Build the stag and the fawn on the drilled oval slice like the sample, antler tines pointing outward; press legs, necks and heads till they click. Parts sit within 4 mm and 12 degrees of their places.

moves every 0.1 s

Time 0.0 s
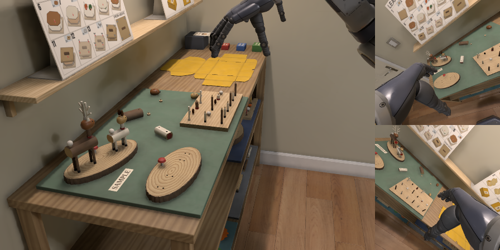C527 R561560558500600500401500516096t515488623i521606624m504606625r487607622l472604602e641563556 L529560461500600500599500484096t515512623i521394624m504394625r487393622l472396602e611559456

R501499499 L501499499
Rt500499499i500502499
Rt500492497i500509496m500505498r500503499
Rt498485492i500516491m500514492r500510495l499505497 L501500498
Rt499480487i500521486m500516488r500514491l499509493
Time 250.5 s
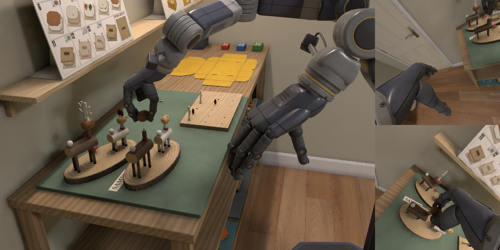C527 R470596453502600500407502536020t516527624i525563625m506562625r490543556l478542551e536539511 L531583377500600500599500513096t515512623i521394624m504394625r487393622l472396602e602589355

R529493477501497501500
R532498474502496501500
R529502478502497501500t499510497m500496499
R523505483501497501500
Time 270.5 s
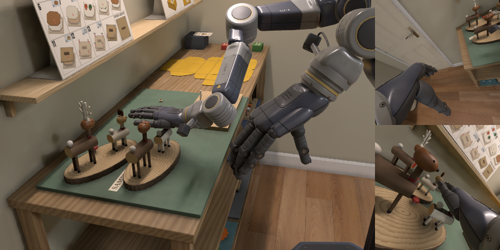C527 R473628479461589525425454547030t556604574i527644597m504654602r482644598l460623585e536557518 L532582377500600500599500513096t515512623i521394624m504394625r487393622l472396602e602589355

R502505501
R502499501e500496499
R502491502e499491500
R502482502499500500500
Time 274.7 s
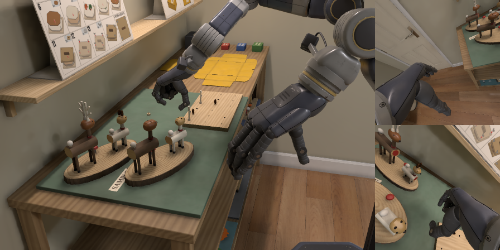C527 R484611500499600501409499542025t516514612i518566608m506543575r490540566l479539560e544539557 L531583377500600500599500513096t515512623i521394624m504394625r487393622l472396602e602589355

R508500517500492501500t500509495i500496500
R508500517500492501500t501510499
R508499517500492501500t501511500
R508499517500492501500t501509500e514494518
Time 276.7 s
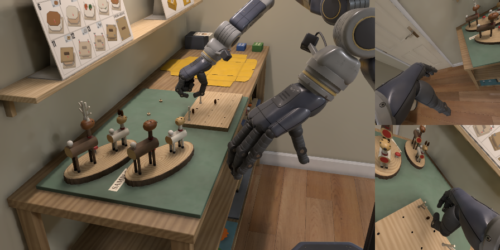C527 R498620533493600499402493482005t518532606i518562608m506543574r490540566l478539560e578536589 L531583377500600500599500513096t515512623i521394624m504394625r487393622l472396602e602589355

R503516506499495501500
R503517503500497500500
R502516501
R501516501
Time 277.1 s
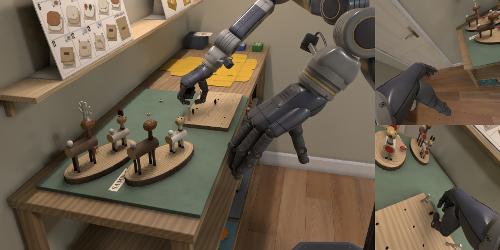C527 R499627535493600498403492477005t518532606i518562608m506543574r490540566l478539560e579541589 L531582377500600500599500513096t515512623i521394624m504394625r487393622l472396602e602589355

R501516500
R501513500
R501509500
hold
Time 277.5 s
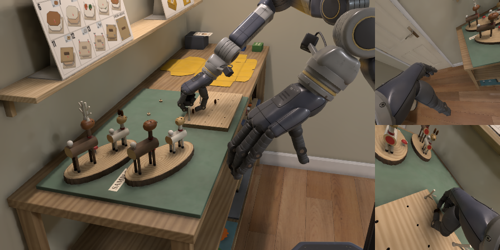C527 R499633535493600498403493477005t518532606i518562608m506543574r490540566l478539560e579547590 L531583377500600500599500513096t515512623i521394624m504394625r487393622l472396602e602589355

hold
hold
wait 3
R500500499
hold
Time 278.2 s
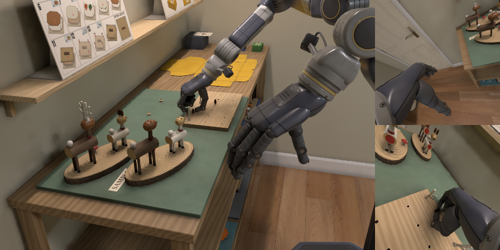C527 R499633534493600498403492477005t518532606i518562608m506543574r490540566l478539560e579548590 L531583377500600500599500513096t515512623i521394624m504394625r487393622l472396602e602589355

hold
Rt500501500i500499500
Rt500505500i500495500
hold
R501499500i501495500
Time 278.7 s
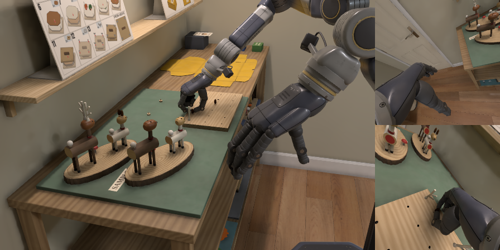C527 R499633534493600498403492477000t518536607i518558608m506543574r490540566l478539560e579548590 L531583377500600500599500513096t515512623i521394624m504394625r487393622l472396602e602589355

Ri501495500
Rt500498499i500499499l501500499
Rt500501498i500498498m500500498r500500498l501501498
Rm500500497r500500497l501500497
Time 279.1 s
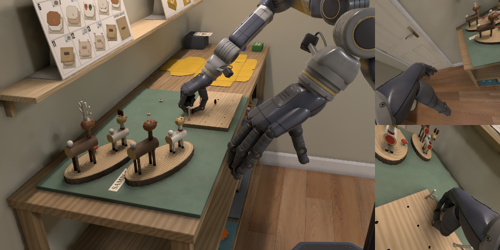C527 R499633534493600498403492477000t518535606i519556607m506543573r490540565l479539559e579548590 L531583377500600500599500513096t515512623i521394624m504394625r487393622l472396602e602589355

Rt500504498i500497499m500500497r500500497
Rm500500497r500500497l500500497
Rm500500497r500500497
Rt501503499m500500497r500500497l500500498
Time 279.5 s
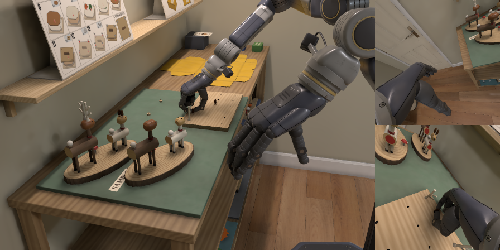C527 R499633534493600498403492477000t517536606i519555607m506543569r490540561l479539555e579548590 L531583377500600500599500513096t515512623i521394624m504394625r487393622l472396602e602589355

Rm500500497r500500497l500501498e503508501
Rm500500497r500501498l501501498e510522503
Re514530503
Ri500497499m500501498r500501499l500501498e516535501
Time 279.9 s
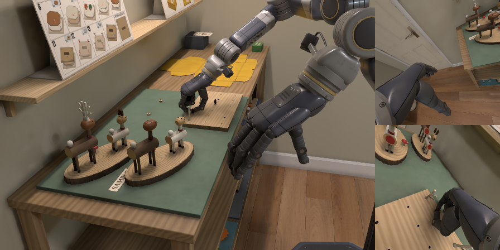C527 R499633534493600498403493477000t518536606i519555607m507543566r490540559l479540553e583556591 L531582377500600500599500513096t515512623i521394624m504394625r487393622l472396602e602589355

Re517537499
Re516538496
Rt500504499m500501499r499501499e514538492
Re515539489
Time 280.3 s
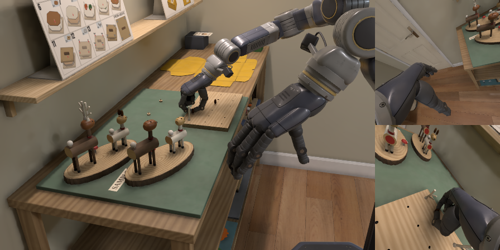C527 R499633534493600498403493477000t518536606i519555607m506544565r490541558l478541552e590572589 L531583377500600500599500513096t515512623i521394624m504394625r487393622l472396602e602589355

Re514538486
Re512537483
Re511536480
R500499500e509534478
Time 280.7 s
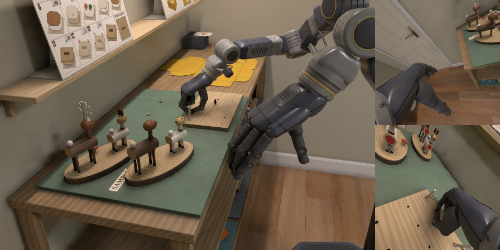C527 R499633534493600498403492477000t517536606i519555608m506545564r490542558l478541552e596589581 L531582377500600500599500513096t515512623i521394624m504394625r487393622l472396602e602589355

R501494500e505524483
R501487500e500508493
R501476499e494494503
R500466499e489486509
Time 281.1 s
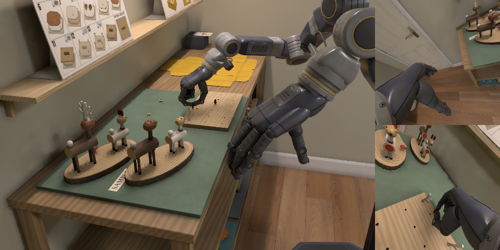C527 R499628534493600498403492477000t517536606i519555608m507545564r490542558l478541552e596594577 L531583377500600500599500513096t515512623i521394624m504394625r487393622l472396602e602589355

R499460497500498500500e484482510
R498458494500496500500e482478511
R498461490500495500500
R497465488500494500500
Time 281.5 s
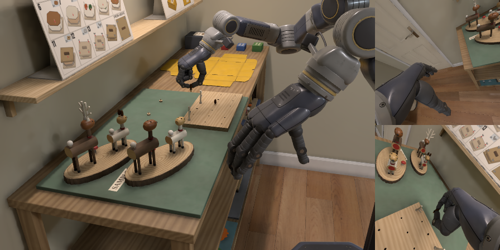C527 R498608531493600498404492471000t517536606i519555608m506545564r490542558l478541552e589585582 L531583377500600500599500513096t515512623i521394624m504394625r487393622l472396602e602589355

R496472486500494500500
R495478484500495500500
R493483480499496500500
R492488477499495500500
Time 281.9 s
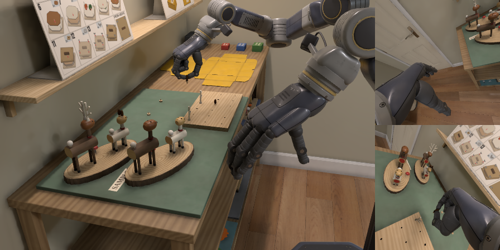C527 R494599523493600497407492464000t517536606i519555608m507545564r490542558l478541552e579579581 L531583377500600500599500513096t515512623i521394624m504394625r487393622l472396602e602589355

R490493471500494500500e476490491
R488497466500493501500e473490487
R486499459500491501500e470492482
R485499455500491500500e468494477
